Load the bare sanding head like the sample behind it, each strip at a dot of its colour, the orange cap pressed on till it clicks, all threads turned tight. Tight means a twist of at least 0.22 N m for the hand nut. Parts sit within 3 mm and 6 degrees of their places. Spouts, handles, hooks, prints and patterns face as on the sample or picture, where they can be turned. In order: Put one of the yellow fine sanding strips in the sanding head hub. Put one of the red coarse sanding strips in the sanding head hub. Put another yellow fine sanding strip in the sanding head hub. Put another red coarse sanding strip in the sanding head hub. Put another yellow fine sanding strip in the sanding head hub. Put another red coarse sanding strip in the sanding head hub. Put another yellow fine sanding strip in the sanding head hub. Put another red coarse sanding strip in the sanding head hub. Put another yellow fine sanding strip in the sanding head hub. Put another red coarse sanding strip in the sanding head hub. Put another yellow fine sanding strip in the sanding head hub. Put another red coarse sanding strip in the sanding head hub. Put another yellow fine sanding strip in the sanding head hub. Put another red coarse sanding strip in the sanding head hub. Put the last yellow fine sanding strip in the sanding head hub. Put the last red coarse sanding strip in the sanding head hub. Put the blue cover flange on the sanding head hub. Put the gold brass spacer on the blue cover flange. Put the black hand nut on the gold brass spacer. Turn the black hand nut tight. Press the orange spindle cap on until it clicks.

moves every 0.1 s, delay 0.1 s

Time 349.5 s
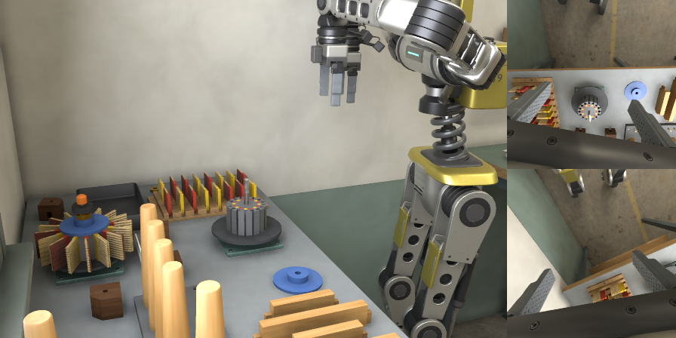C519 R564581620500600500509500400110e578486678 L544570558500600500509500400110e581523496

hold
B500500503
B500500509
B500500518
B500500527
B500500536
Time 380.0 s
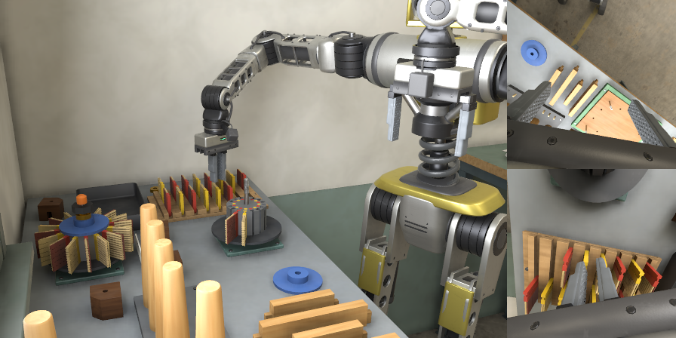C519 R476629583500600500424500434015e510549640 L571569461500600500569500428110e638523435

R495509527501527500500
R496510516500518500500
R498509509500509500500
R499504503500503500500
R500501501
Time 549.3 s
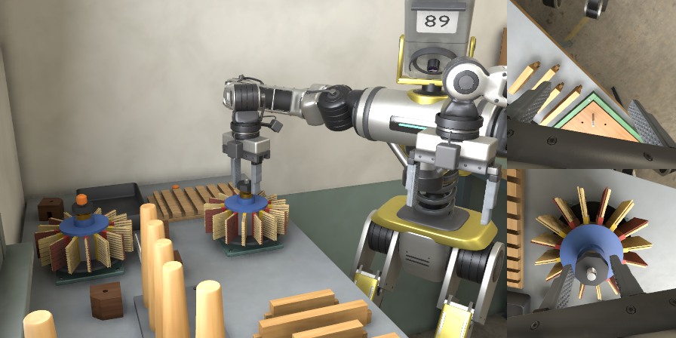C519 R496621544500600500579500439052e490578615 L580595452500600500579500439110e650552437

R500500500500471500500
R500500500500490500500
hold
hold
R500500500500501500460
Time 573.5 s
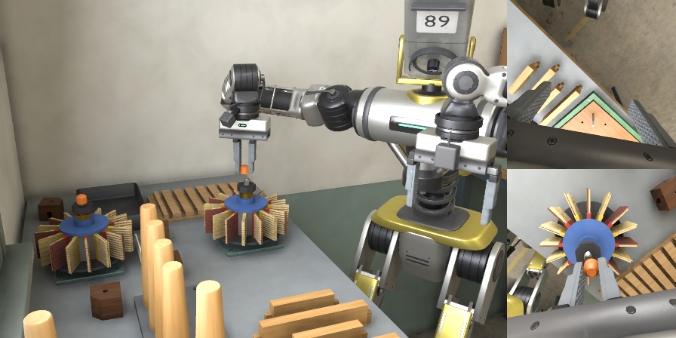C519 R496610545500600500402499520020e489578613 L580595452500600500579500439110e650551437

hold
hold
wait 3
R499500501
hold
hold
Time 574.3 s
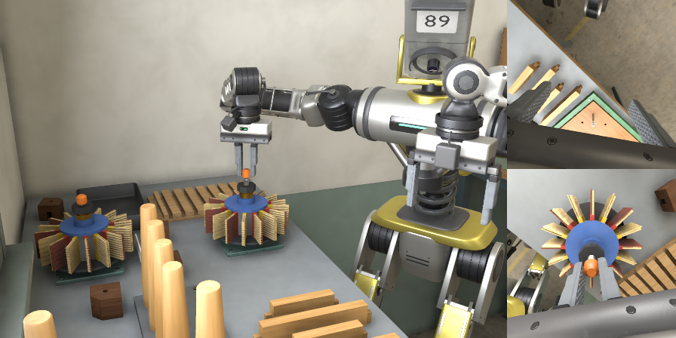C519 R496612544500600500402500520020e488579612 L580595452500600500579500439110e650552437

hold
R500502499
R499505499
R499507499
R500506500
R501505500
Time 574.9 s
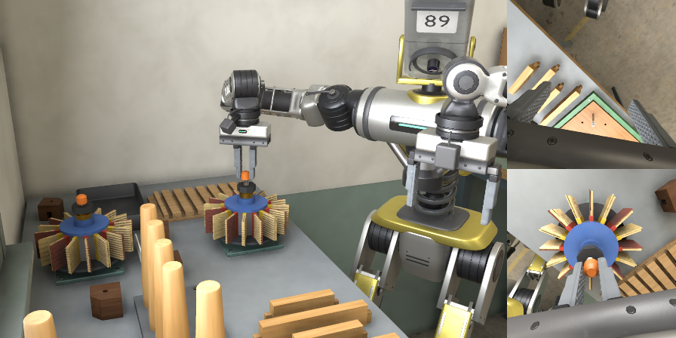C519 R496613544500600500402500520020e489579613 L580595452500600500579500439110e650552437

hold
hold
R501503500500500499500
R501502500
R501502500
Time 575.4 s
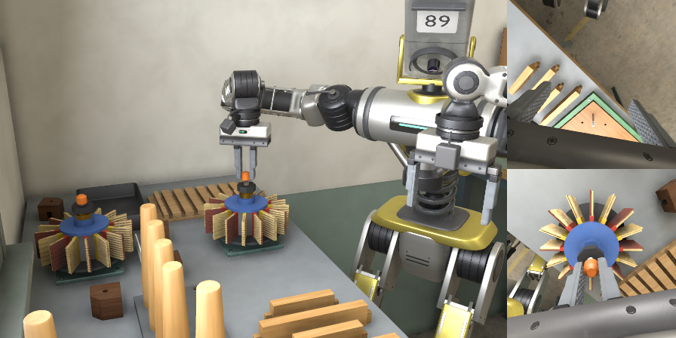C519 R496613544501600500402500520020e489579613 L580595452500600500579500439110e650552437

R501504501
hold
hold
R500500500
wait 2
R500503500
R500506500
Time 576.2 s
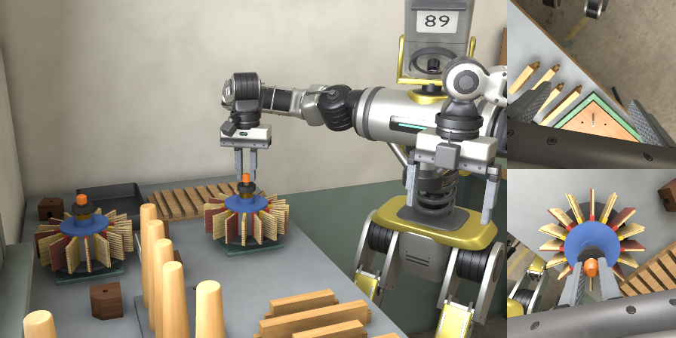C519 R496614544501600500402501520020e489578614 L580595452500600500579500439110e650552437

R500506500
R500507500
R500509500
R500510500
hold
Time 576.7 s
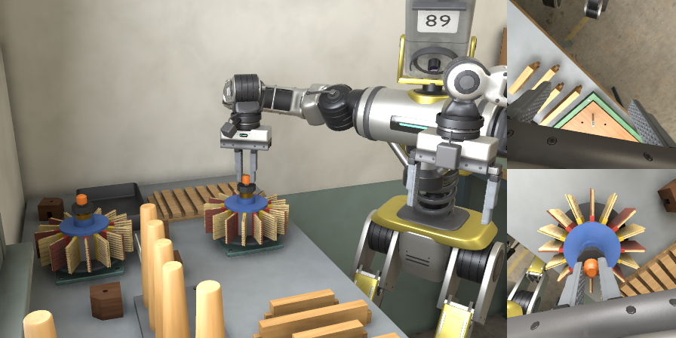C519 R496615544500600500402500521020e490578614 L580595452500600500579500439110e650551437

hold
R500512500
R500514500
R500516501
R500516501
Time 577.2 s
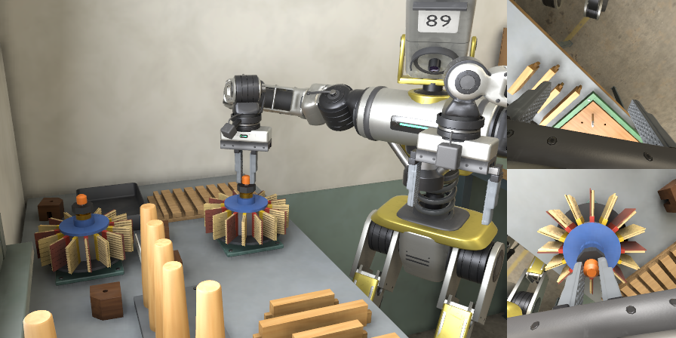C519 R496616544500600499402500521021e490578614 L580595452500600500579500439110e650552437

hold
hold
hold
R500507501
R500503501
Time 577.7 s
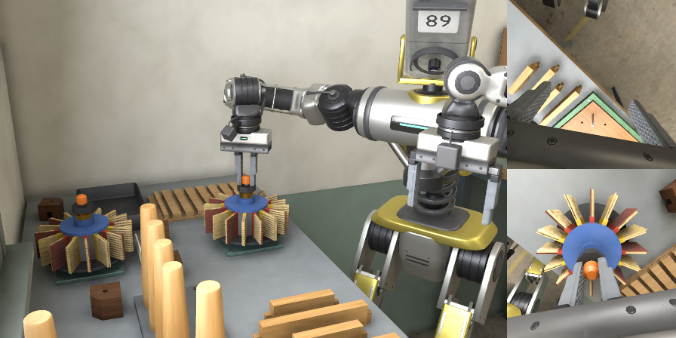C519 R496617544500600499402500521020e490577615 L580595452500600500579500439110e650552437

R500500500
R500497500
hold
hold
R500500500
hold
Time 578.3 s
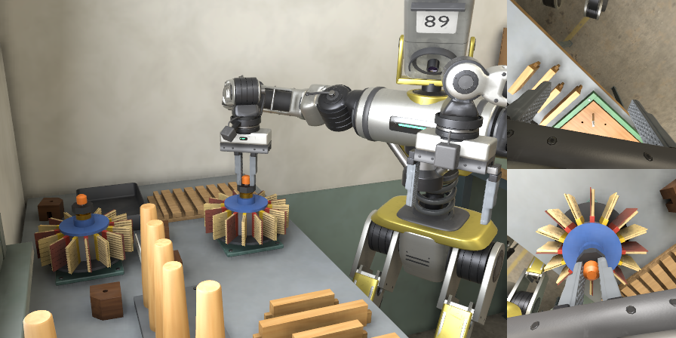C519 R496617544500600500402500520020e490578614 L580595452500600500579500439110e650552437

hold
hold
R501500500500500500515
hold
R500499500
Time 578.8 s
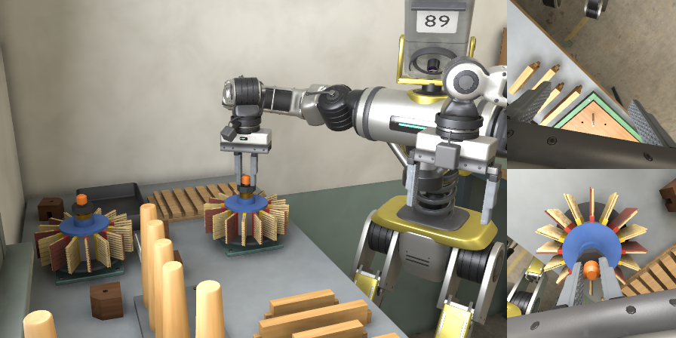C519 R496617544500600500402500521035e490578614 L580595452500600500579500439110e650551437

R500491500500499499500
R500481501
R499472505500500499500
R499467511500500499535
R499466519500500500500
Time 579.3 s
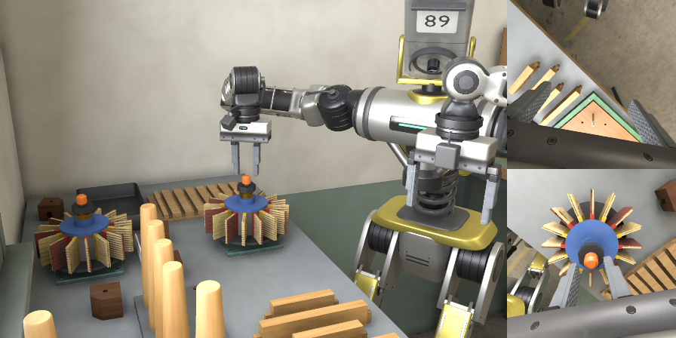C519 R496609545501600500402501520035e489579613 L580595452500600500579500439110e650552437

R499468526
R499475524
R499483518
R499492510
R500498503
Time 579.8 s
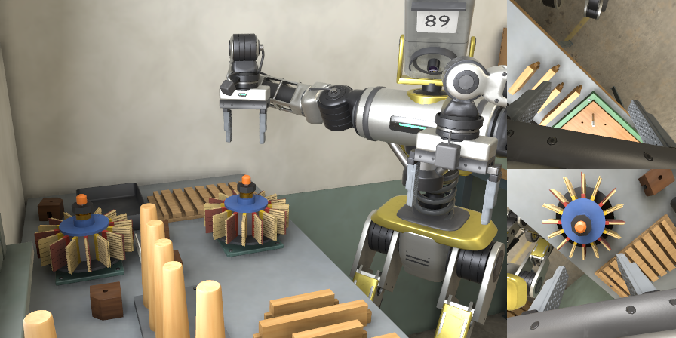C519 R495594556501600500402501520070e495572621 L580595452500600500579500439110e650552437

hold
hold
hold
hold
hold
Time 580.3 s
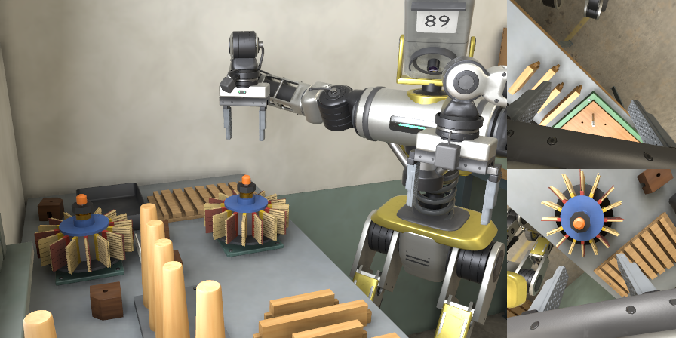C519 R495593557501600500402501520070e495571621 L580595452500600500579500439110e650552437

hold
hold
hold
hold
hold
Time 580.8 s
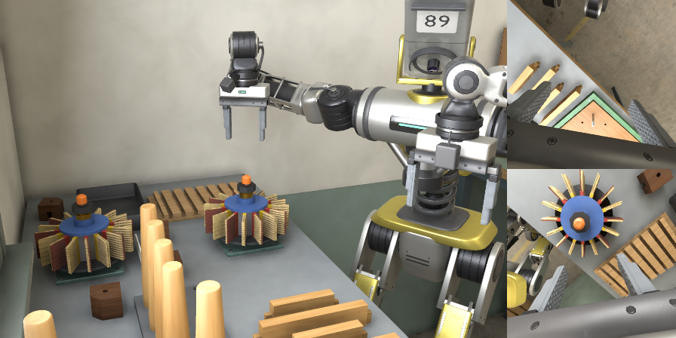C519 R495593557501600500402501520070e495571621 L580595452500600500579500439110e650552437

done
